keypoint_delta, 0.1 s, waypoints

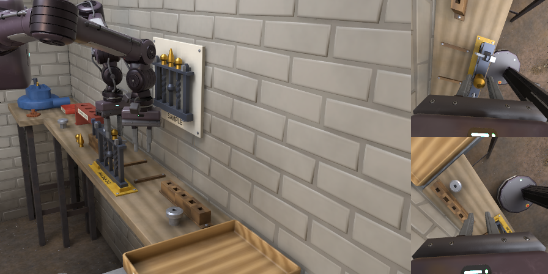R -179 418 1154, -1 100 1, -100 -1 -3, 26. L -310 446 1369, 0 100 0, -73 0 -68, 36. Base. Camera 1458, 1 31 95, 100 -3 0

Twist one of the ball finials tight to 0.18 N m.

R500500500500500500500500500 L499501499533500485471499518 B500500500
